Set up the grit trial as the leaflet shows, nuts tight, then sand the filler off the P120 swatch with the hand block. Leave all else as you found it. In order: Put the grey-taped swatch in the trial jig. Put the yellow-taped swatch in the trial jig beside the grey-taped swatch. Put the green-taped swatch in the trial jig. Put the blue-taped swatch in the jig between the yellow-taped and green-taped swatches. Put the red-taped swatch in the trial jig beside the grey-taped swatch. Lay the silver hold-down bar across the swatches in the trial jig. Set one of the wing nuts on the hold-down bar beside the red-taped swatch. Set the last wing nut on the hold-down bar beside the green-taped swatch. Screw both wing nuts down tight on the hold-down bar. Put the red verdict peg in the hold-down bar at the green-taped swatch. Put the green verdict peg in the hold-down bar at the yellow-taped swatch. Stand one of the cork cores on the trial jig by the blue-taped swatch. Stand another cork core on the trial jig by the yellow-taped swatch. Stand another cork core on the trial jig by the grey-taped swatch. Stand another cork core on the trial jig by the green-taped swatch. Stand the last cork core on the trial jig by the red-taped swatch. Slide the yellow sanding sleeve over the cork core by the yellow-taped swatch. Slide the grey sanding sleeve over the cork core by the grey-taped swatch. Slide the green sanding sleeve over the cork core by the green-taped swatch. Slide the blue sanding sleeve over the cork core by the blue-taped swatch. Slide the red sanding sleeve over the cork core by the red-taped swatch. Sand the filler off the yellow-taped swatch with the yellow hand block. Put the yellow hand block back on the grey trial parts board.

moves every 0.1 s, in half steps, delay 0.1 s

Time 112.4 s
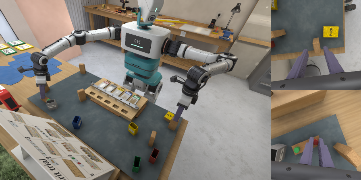C540 R362657402477596488452500588015e409584479 L567635359499600499550502586046e626574407

R500442500
R502408500500498500500
R508390499500494500500
R534390498502488498500
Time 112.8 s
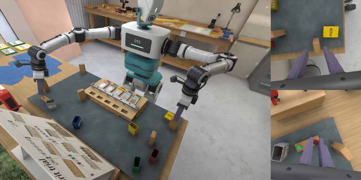C540 R362642402477596487451500587015e409576480 L567635359499600499550502586046e626574407

R569408496502484498500e496446518
R601446494502480498500e491456527
R622482492502476496500e491474523
R630506491502474496500
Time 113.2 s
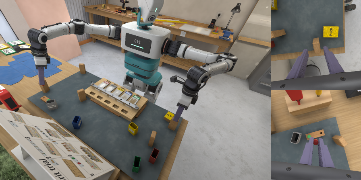C540 R379626401479597485440499580015e407567485 L567635359499600499550502586046e626574407

R634514491502472496500
R634518491502470496500
R634518491502470496500e510496487
R634518489500470498500e514494480
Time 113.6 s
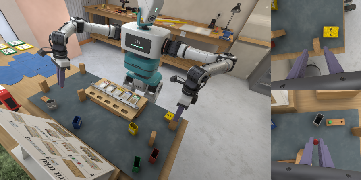C540 R408629399484597482424499565015e407566485 L567635359499600499550502586046e626574407

R634516489500468498500e519496474
R632518491500468498500e524500469
R632516491500468498500e528502463
R632514491498468498500e535502456
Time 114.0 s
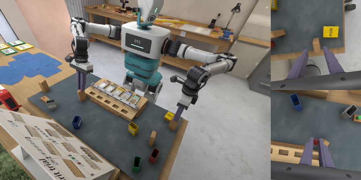C540 R436632397489597479411499546015e413566478 L567635359499600499550502586046e626574407

R632516491498468498500e540504454
R632516491498470500500e548502451
R632514489498472500500e556504448
R632514491498474500500e562504449
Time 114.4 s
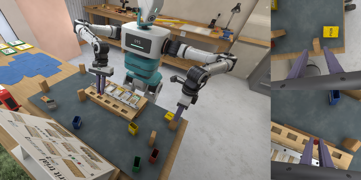C540 R465635395494597476403499524015e423566467 L567635359499600499550502586046e626574407

R630516491498476500500e566508451
R626520491496480500500e572508454
R616524491496482500500e571510460
R585528494498488500500
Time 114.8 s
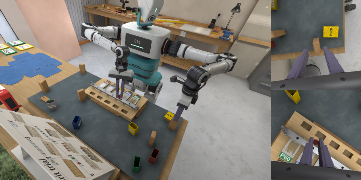C540 R493639393497597474400499507015e439568457 L567635359499600499550502586046e626574407

R553530498498492500500
R524520499
hold
hold
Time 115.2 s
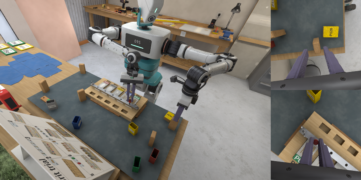C540 R503644392498596473400499502015e444570454 L567635359499600499550502586046e626574407

hold
R498504500502500498500
R496506500
R496506500
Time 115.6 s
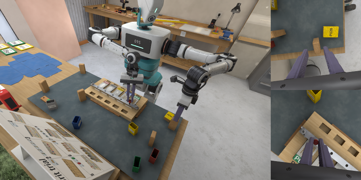C540 R503645392499597474400500502015e443571454 L567635359499600499550502586046e626574407

R498506500
hold
R500504500
R500504500
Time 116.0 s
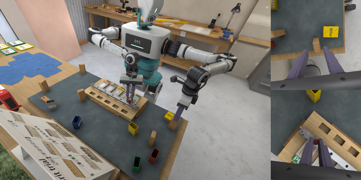C540 R503646392499597474400500502015e443571454 L567635359499600499550502586046e626574407

R502504500
hold
R500502500
hold
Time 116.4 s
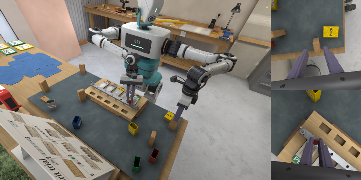C540 R503647392499597474400500502015e443572454 L567635359499600499550502586046e626574407

hold
R500502500
R500506500
R500510500
R500508500
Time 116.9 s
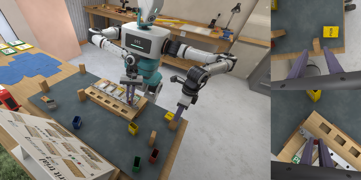C540 R503648392499597474400500502015e443572454 L567635359499600499550502586046e626574407

R500504500
R500502500500500500515
hold
hold
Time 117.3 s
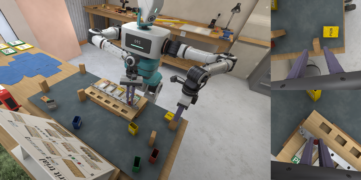C540 R503648392499597474400500502015e443573454 L567635359499600499550502586046e626574407

hold
hold
hold
R500496500
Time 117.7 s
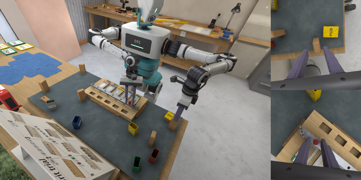C540 R503648392499597474400500502030e443573454 L567635359499600499550502586046e626574407

R498480500
R490460501
R460452501502506498500
R425454501502512498506e453474527
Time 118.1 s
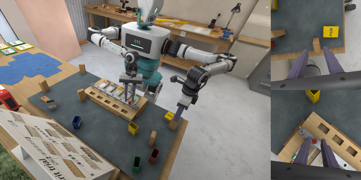C540 R499641392499597474400500504030e440570456 L567635359499600499550502586046e626574407

R399468500502518498500e440478535
R383482502502522500500e437492537
R377492502504524500500e439498541
R377496502504526498500e445498540
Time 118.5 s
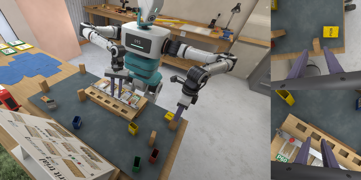C540 R475637393496597476402501519036e427567464 L567635359499600499550502586046e626574407

R377496502502530500500
R377496502502532500500
R377496502502534500500
R377496502502534500500
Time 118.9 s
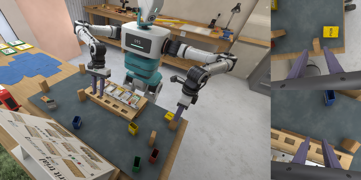C540 R448636393492597479409502542036e416568473 L567635359499600499550502586046e626574407

R377496502502534502500e474500529
R377496502500534502500e479498524
R377494502500534502500e484500520
R377496502500534502500e488502515
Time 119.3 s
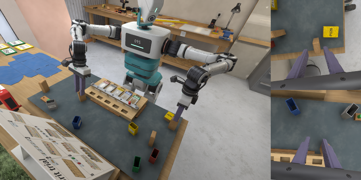C540 R421635394487598483423501563036e411568478 L567635359499600499550502586046e626574407

R377496502500532504500
R377496502498530504500
R377500502498528504500
R379508502498526504500
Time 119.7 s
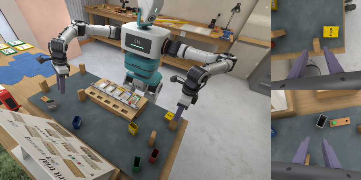C540 R394634394482597485439500580036e410570479 L567635359499600499550502586046e626574407

R393530502498522502500
R411550500498518502500
R446556498500512504500
R476548497500506504500
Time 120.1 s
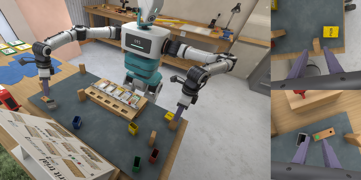C540 R375643395479597488451501587036e413578475 L567635359499600499550502586046e626574407

R496528498
hold
hold
hold
